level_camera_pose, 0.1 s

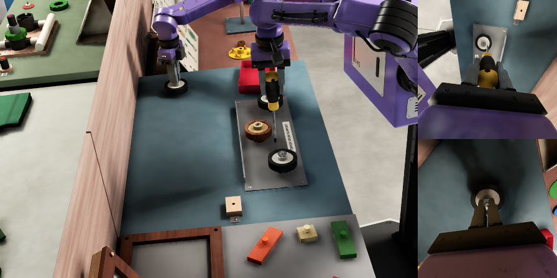R -227 1065 1908, 0 100 0, 38 0 93, 10. L 74 846 1414, 0 100 0, -100 0 5, 35. Base. Camera 1123, -6 57 82, 99 10 0
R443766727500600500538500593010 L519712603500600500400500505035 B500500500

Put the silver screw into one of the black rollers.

R443766727501600500538500593022 L519711603500600500400500505025
